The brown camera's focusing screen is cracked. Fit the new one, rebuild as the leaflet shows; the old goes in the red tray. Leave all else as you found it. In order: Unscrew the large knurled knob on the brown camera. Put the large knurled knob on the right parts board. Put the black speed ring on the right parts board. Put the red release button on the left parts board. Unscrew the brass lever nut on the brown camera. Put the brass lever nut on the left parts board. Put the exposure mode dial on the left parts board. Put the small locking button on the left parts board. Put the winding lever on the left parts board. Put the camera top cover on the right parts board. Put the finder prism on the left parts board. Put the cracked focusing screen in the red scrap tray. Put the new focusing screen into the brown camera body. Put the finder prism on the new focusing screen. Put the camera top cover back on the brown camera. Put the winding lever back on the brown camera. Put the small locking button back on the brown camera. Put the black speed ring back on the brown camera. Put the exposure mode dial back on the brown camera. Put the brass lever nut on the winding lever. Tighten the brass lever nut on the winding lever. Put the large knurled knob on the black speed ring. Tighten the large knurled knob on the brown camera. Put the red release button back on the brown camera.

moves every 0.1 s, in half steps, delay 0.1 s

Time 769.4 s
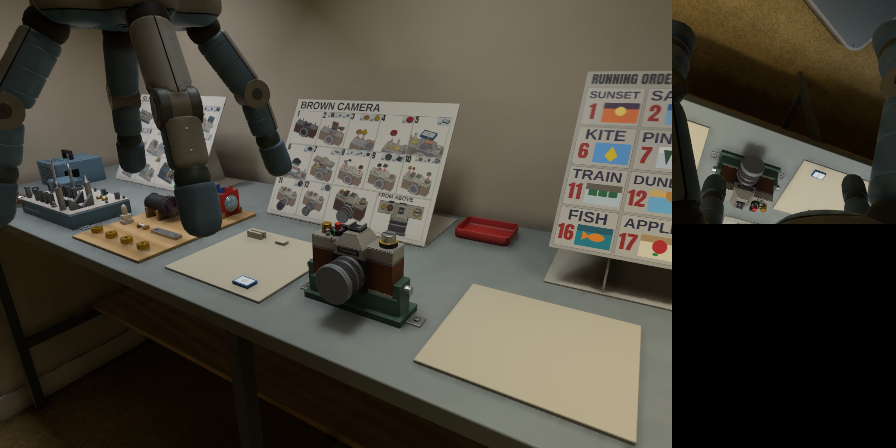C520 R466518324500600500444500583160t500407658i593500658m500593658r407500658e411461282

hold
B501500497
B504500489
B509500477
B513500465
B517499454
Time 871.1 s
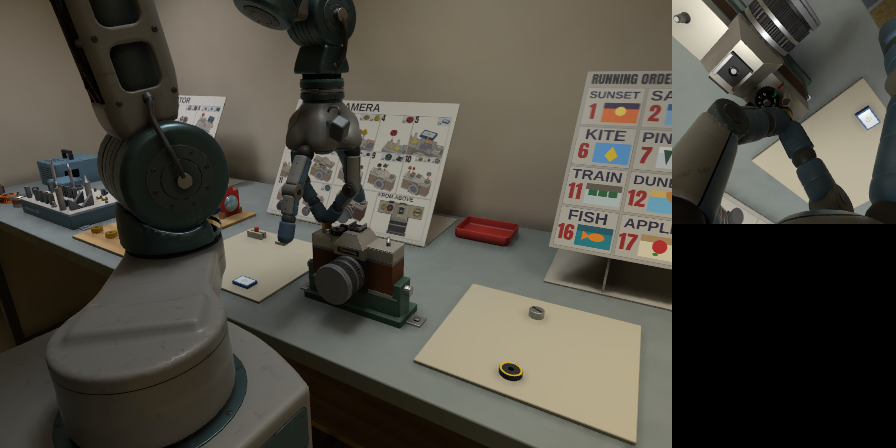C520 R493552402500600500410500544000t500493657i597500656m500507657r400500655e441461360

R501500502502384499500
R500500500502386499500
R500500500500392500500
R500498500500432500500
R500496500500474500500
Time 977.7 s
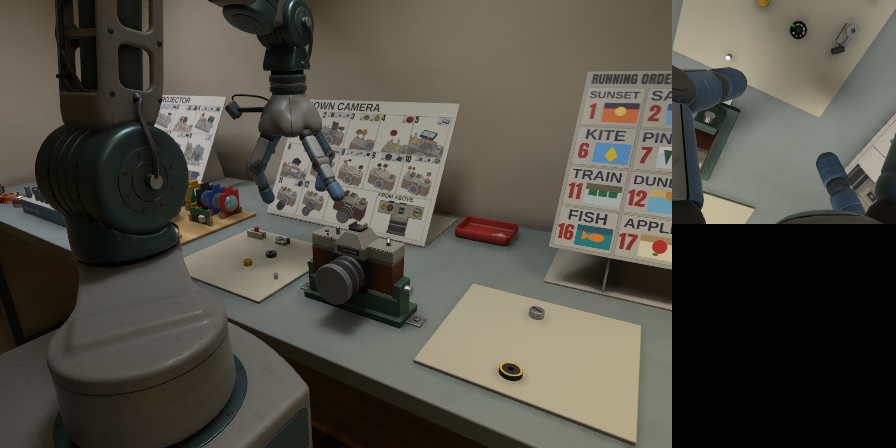C520 R478552434500600499580500560082t500451657i624500638m500553658r376500639e445462376

R467532552502514499500t500512474m500489482
R472538545500512500500t500511482m500487474
R475544540501508502500t500511490m500488480
R480550533503504500500t500510497m500489487
R483554526503502500500t500513499m500491495
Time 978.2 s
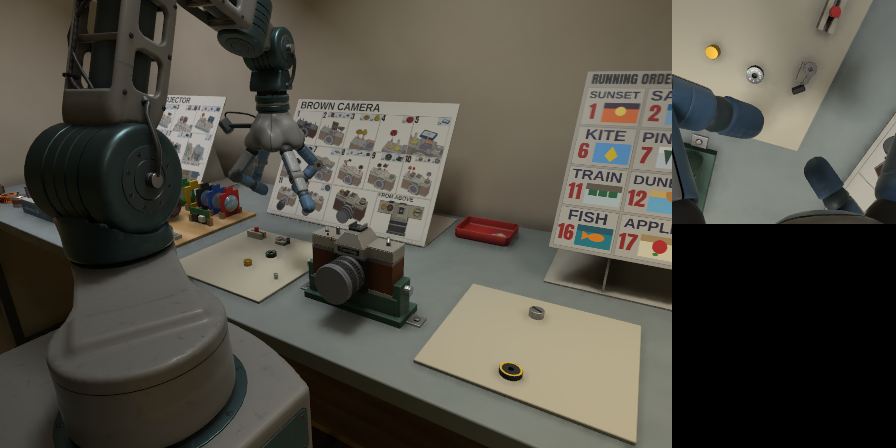C520 R470561448500600499587501549043t500471628i624500638m500533633r376500639e446466387

R488556520t500505500m500489498
R491556515t500505500m500489499e501522530
R496550508t500502499i499500501m500497498
R497542502t500508494i495500504m500492492r502500502
R500530500t500502498i499500501m500497498r500500499
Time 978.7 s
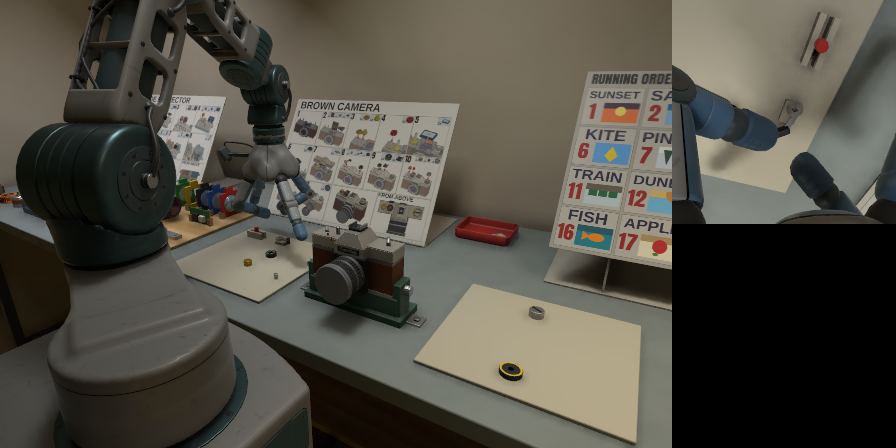C520 R467575453500600500587500548019t500482627i624500638m500520627r376500639e447471396

R500518500t500505496i496500504m500489493r502500502
R500508500t500499502i502500498m500501502r499500499
Rt500504498i497500502m500495497r502500502
Rt500497504i503500497m500504506r498500498
hold
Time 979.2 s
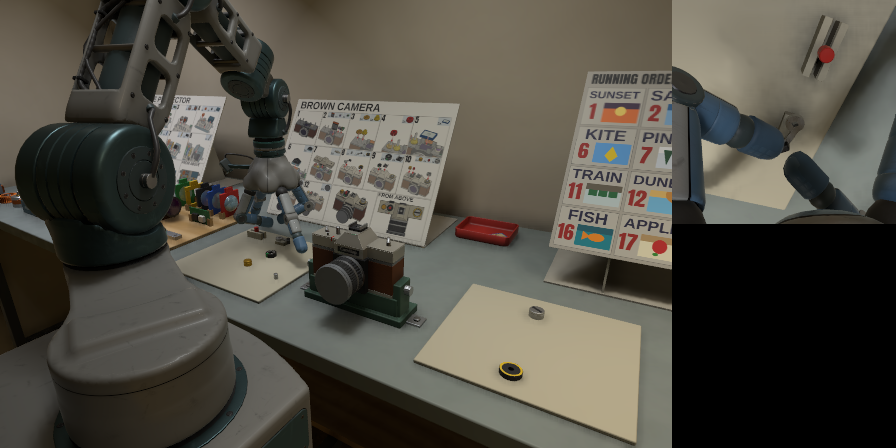C520 R466580453500600500587500549008t500486624i622500640m500514622r377500639e448472398

Rr498500498
hold
hold
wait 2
R501506507
R503516513
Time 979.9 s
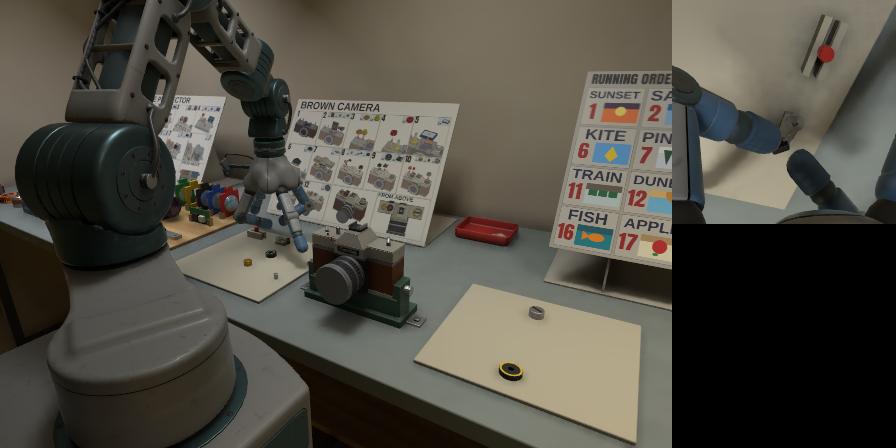C520 R467580453500600500587500549013t500484627i624500638m500516627r376500638e448472397

R504524515500502500500
R504528512
R502524506
R501520504
R500512500
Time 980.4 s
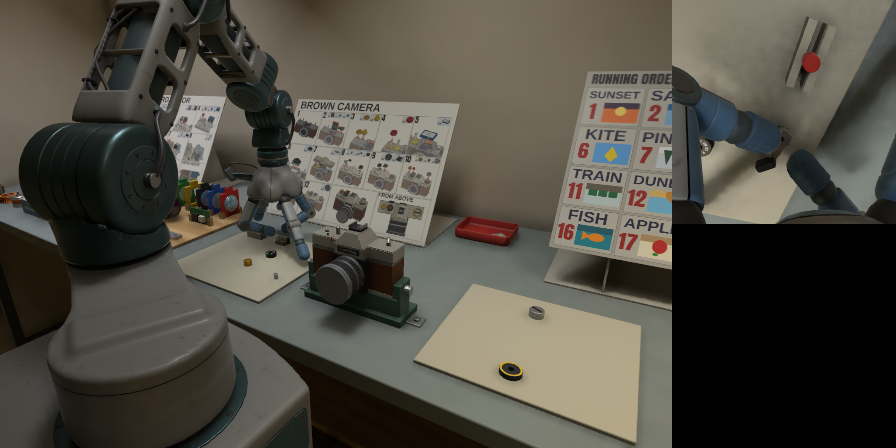C520 R467585456500600500588500548013t500484627i624500638m500516627r376500638e449476402

R500506500
hold
R500502500
Rt500505500m500495500
hold
Rt500505500m500495500
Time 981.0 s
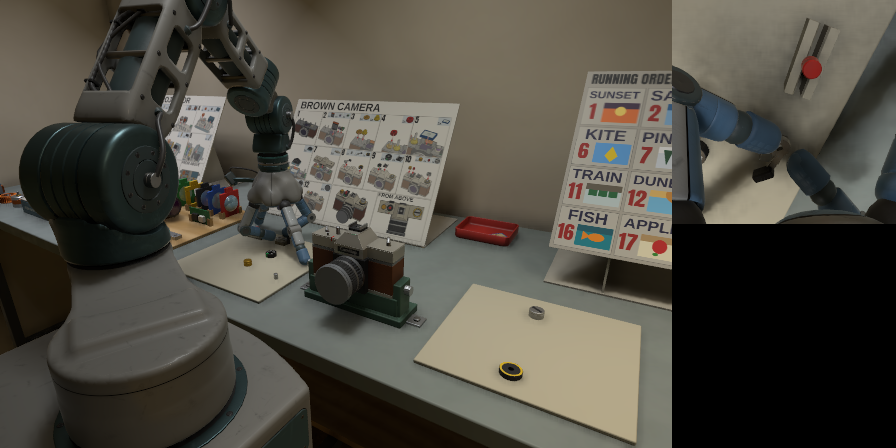C520 R467587456500600500588500548013t500484627i624500638m500516627r375500637e450477403

Rt500501500m500499500
Rt500501498i498500502m500497497r503500502
Rt500502497i495500505r507500506
Ri493500506
Ri493500506
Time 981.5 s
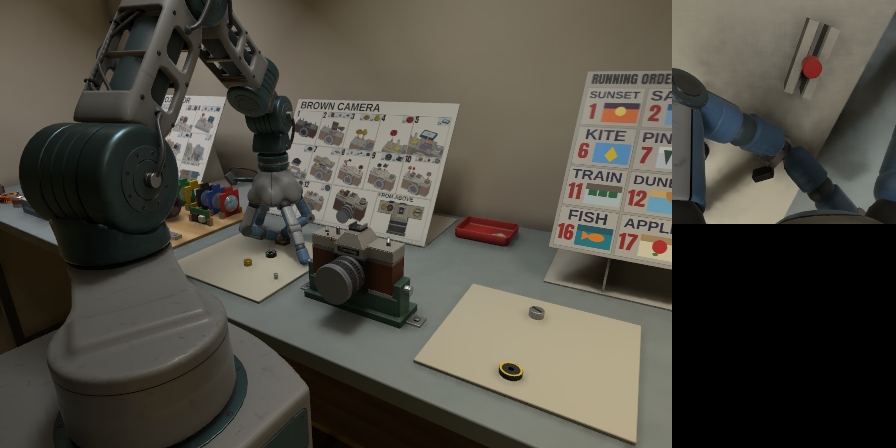C520 R467587456500600500588500548007t500487628i621500641m500513628r377500639e450476403

Ri494500505r507500505
Ri494500505r507500505
Rt500502499i496500503r507500505
Ri498500502r505500505
R500496500m500496496r505500504
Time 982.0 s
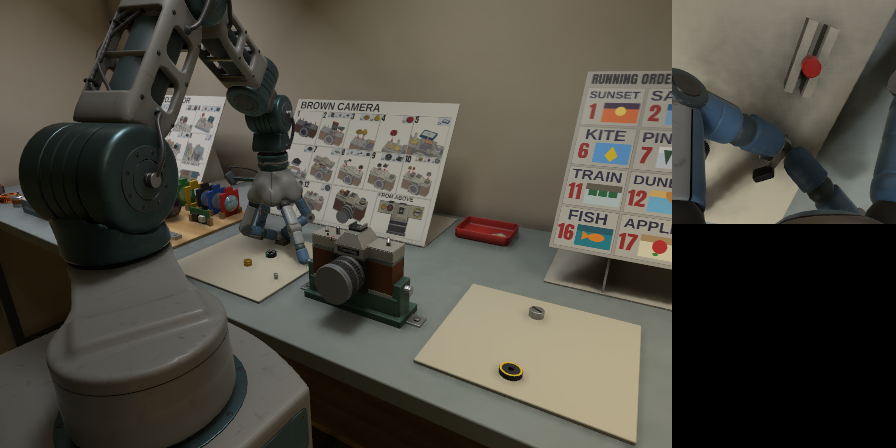C520 R467587456500600500588500548007t500487628i616500645m500514628r379500640e450476403

R500482500t500502498i497500502r507500505
R502460496i497500502r507500505
R504436492r507500505
R511424481i495500503r505500504
R516422469500498500500i494500504r505500504
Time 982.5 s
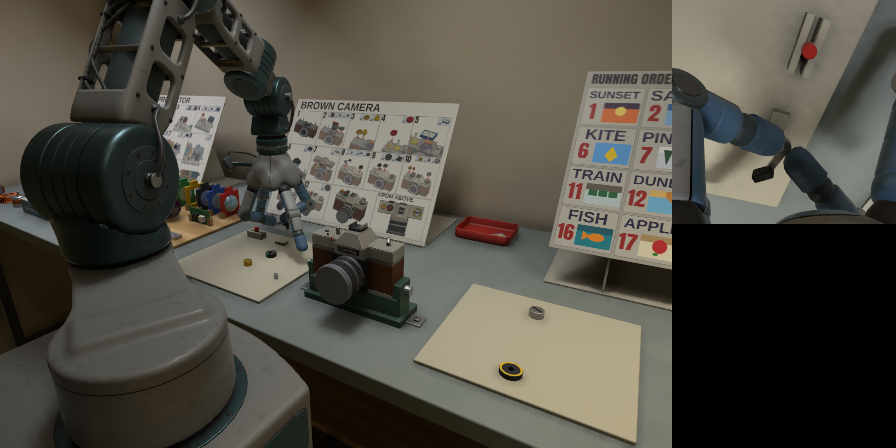C520 R468579455500600500588500548007t500487628i613500647m500513628r386500646e449473399

R524426453498490501500i494500504r506500504
R529434439497478500500i495500503r507500504
R536442426497466500500r507500504
R540448415497456500500
R547454404498452501500i498500501m500497497e483480430
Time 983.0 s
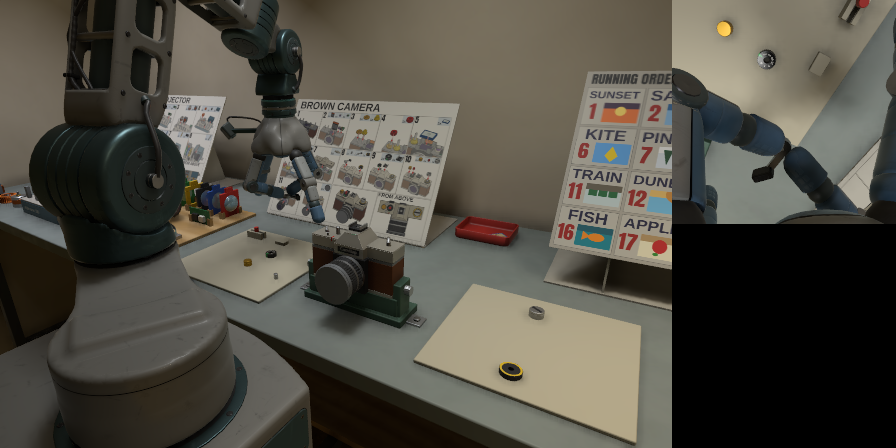C520 R475559440500600501577499563007t500487628i605500652m500513628r396500652e447464383

R551458396498450501500
R548464393497448500500i498500501
R551472396497450500500
R547484407497454500500
R539500421497462500500
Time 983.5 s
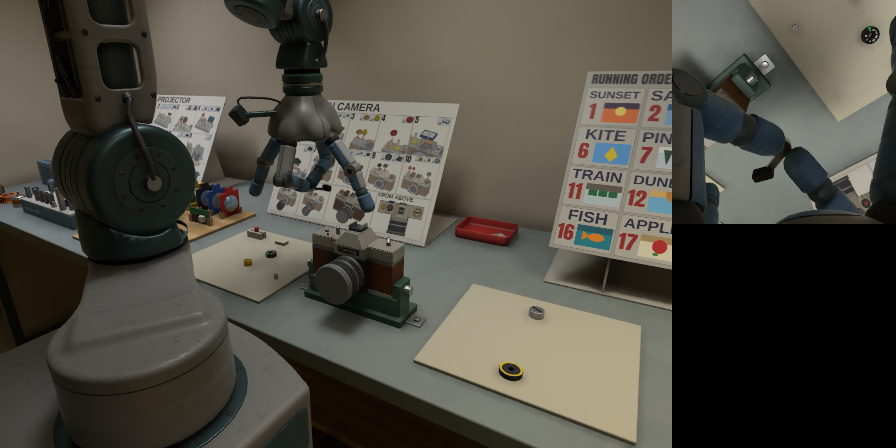C520 R487550414500600501542499591007t500487628i603500653m500513628r397500653e441461365

R529520439497472500500
R519540462497480500500
R510544480497488500500
R504536492499494498500
R500520497
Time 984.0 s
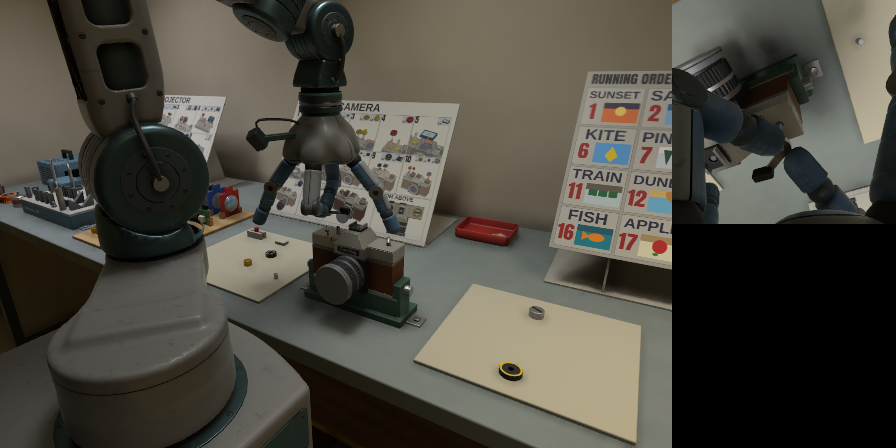C520 R492557402499600500523500597007t500487628i603500653m500513628r397500653e440461363

R500508500
hold
R500500500
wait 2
R500502500500498500500
R500504500500496500500
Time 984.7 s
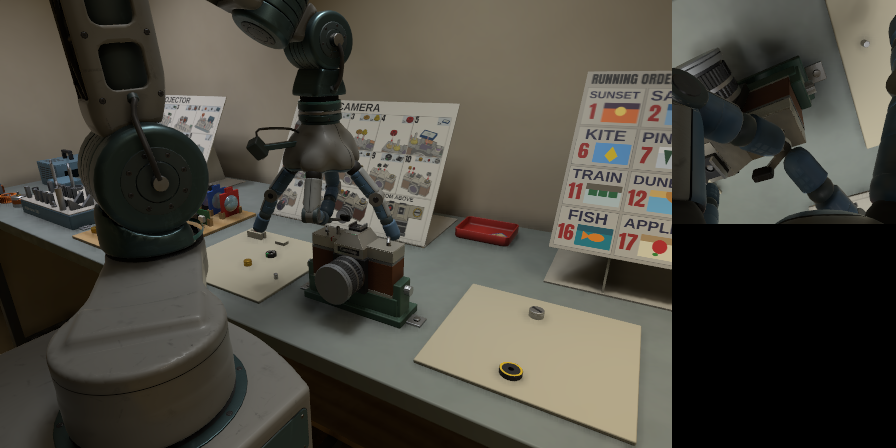C520 R493559402500600500522500597007t500487628i603500653m500513628r397500653e441461364

R499506498500496500500
R499506498500496500500
R500506500
R500506500
R500508500
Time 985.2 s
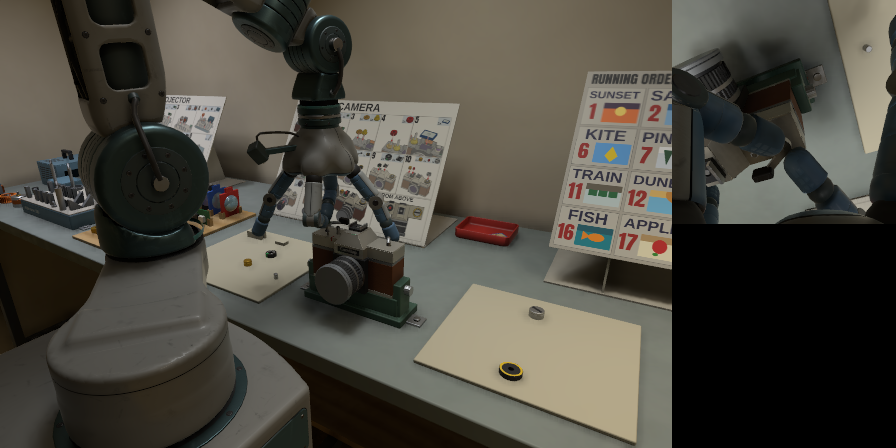C520 R492560402500600500519500598007t500487628i603500653m500513628r397500653e442461364

R500508500
R500506500
R500504500
R500504500
hold
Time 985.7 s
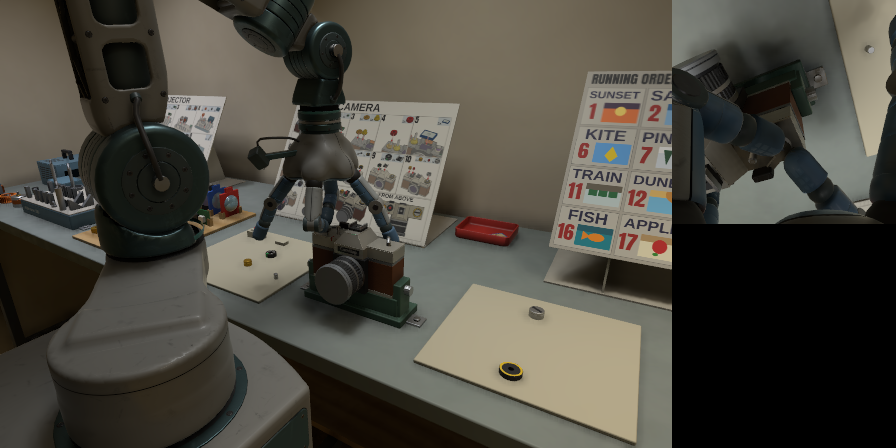C520 R492562402500600500519500598007t500487628i603500653m500513628r397500653e442461364

R500504500
hold
R500502500
hold
hold
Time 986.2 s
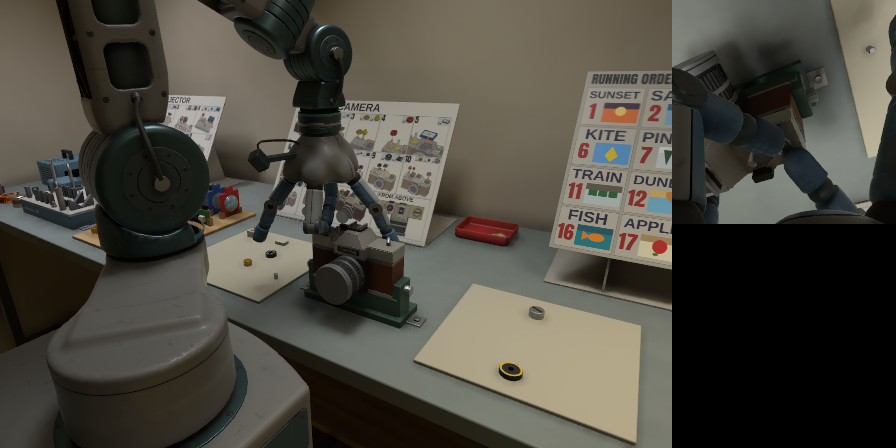C520 R492563402500600500519500598007t500487628i603500653m500514627r397500653e443461365

Rt500501499m500498499
Rt500500501m500499500
Rt500498500m500502500
Rt500495500m500505500
hold
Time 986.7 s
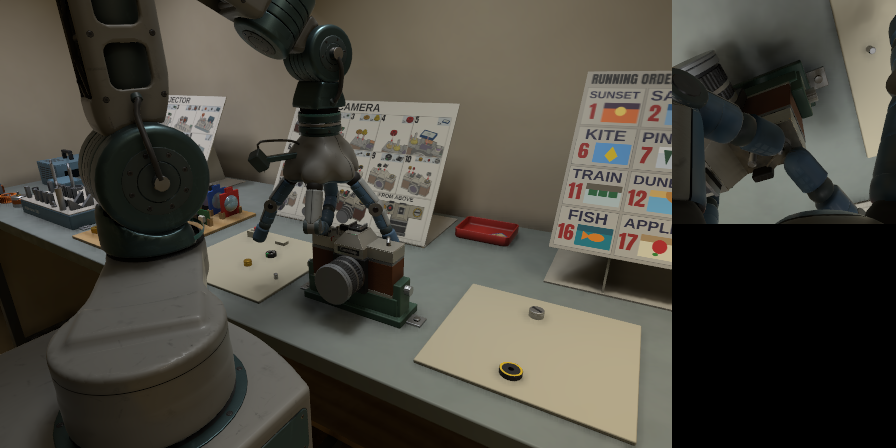C520 R492563402500600500519500598007t500487628i603500653m500514628r397500653e443461365

Ri509500494m500503500r490500494
Ri514500491r485500490
Ri516500489r483500489
R500492500500498500500i513500490r488500491
R500480500i509500493r492500493
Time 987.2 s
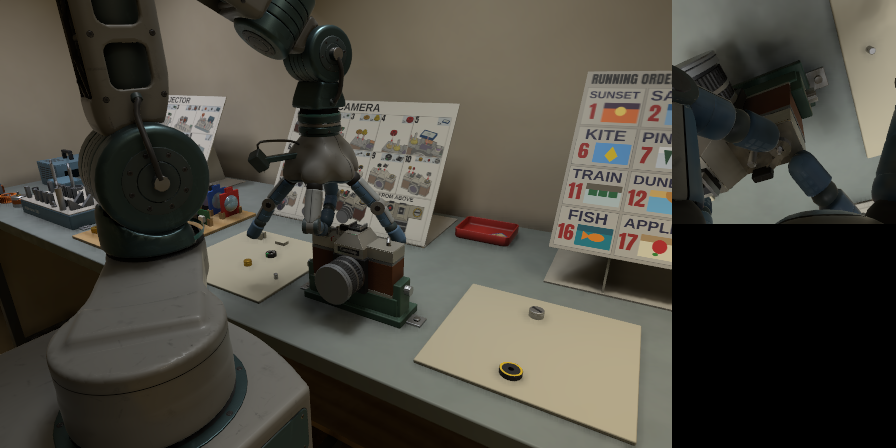C520 R492563402500600500519500598016t500482628i615500646m500518628r385500645e443461365

R498462501500490500500
R494446502500480500500
R486446508500474500500t500501499m500498498
R474464515498474501500t500505496i498500502m500493494r501500501
R460492524498472501500t500502498i499500500m500496497r500500499
